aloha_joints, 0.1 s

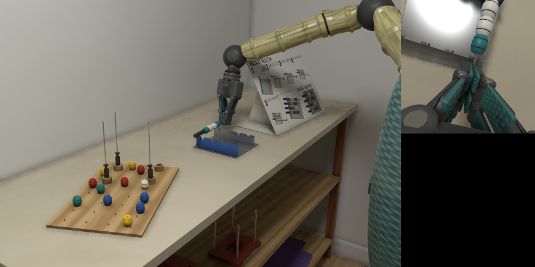R joints 132 53 30 90 -49 -63 107, 777 -452 63, 2 24 -97, 100 -7 0, 1. Torso joints 558. Base. Camera 97 914 541, 47 -82 -33, -87 -50 1
[2.306, 0.920, 0.524, 1.571, -0.864, -1.099, 1.873, 0.01, 0.558, 0.000, 0.000, 0.000]

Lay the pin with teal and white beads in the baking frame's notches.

[2.287, 0.922, 0.521, 1.580, -0.872, -1.070, 1.882, 0.00, 0.558, 0.000, 0.000, 0.000]
